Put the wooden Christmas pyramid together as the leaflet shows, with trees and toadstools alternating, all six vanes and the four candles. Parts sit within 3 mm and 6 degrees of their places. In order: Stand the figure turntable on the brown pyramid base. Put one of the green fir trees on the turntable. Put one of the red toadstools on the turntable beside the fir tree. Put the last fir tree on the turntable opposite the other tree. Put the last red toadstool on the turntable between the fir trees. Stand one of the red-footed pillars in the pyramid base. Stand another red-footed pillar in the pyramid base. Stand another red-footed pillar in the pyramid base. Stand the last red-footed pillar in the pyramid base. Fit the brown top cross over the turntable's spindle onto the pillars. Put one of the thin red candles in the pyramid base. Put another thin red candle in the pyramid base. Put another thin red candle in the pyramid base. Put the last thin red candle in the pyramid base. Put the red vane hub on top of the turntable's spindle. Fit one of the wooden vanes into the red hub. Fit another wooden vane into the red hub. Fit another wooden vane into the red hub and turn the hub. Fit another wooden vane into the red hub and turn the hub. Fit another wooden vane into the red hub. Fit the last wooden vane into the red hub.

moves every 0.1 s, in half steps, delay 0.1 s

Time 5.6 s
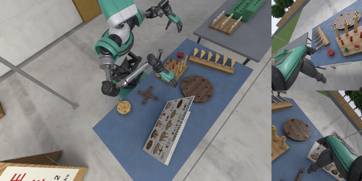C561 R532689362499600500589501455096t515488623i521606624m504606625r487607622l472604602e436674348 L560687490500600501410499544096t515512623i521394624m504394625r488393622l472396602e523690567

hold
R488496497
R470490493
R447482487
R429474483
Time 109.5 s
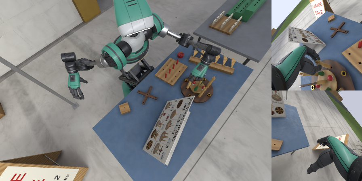C561 R393667346500600500493500400096t515488623i521606624m504606625r487607622l472604602e369685415 L578701372500600502571499571014t516470624i523440625m507442625r490457556l478458551e581690457

L497506497503500499500
L500506500
L501510503
L500512500
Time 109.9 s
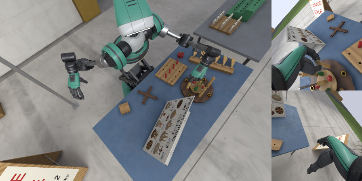C561 R393668346500600500493500400096t515488623i521606624m504606625r487607622l472604602e369685415 L578702371500600503571498571014t516470624i523440625m507442625r490457556l478458551e581691456

L500512500
L500512500
L500512500
L500510500
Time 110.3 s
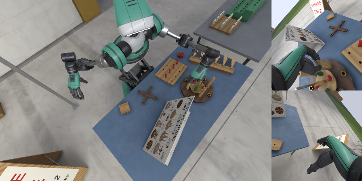C561 R393668346500600500493500400096t515488623i521606624m504606625r487607622l472604602e369685415 L578705371500600503571498571014t516470624i523440625m507442625r490457556l478458551e580692457

L500506500
hold
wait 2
L499500502500502500500t500494499i500502500m499503499
Lt500499500i500501500m500501500
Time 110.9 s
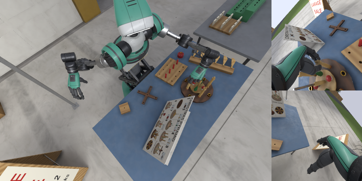C561 R393668346500600500493500400096t515488623i521606624m504606625r487607622l472604602e369685415 L578706371500600503571498571014t516470624i523440625m507442625r490457556l478458551e580692457

L500500500500502500500t500501500i500499500m500499500
Lt500502500i500498500m501498500
Lt500502500i500497500m500497500
Lt500502500i500497500m500497500
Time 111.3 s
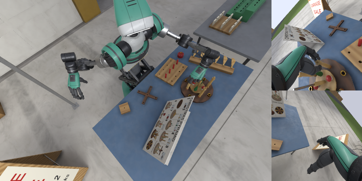C561 R393668346500600500493500400096t515488623i521606624m504606625r487607622l472604602e369685415 L578706371500600503571498570017t516472625i524439625m507441625r490457556l478458551e580692457

Lt500505500i500494500m500491500r500502504l500501503
Lt500503500i500494500m500492500r500501503
Lr500502507l501502506
Lr500500504
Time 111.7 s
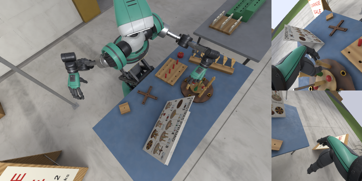C561 R393668346500600500493500400096t515488623i521606624m504606625r487607622l472604602e369685415 L578706371500600503571498570028t515476625i524433625m507433625r490458558l478459553e580692457

L500490500t500503500i500496500m500496500r500500504l500500503
L500472500t500509500i500491500m500491500r500500502l500500502
L497460501t500514500i500486500m499486500r500500502
L493458501t500514500i500486500m499486500
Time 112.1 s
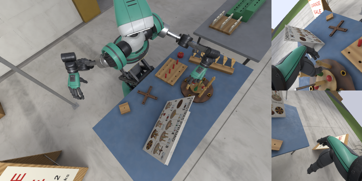C561 R393668346500600500493500400096t515488623i521606624m504606625r487607622l472604602e369685415 L578704371500600503571498570038t515480625i524427625m507427626r490459564l478460558e580691456

L475470502r500501501l501500501
L448486503m500496500
L432502504500502500500r500501501
L433508502
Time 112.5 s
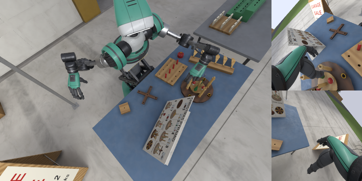C561 R393668346500600500493500400096t515488623i521606624m504606625r487607622l472604602e369685415 L571698372500600503571498570065t515493625i524413625m506413626r490460565l479461559e580691456

L451506502500504500500
L475504502
hold
hold
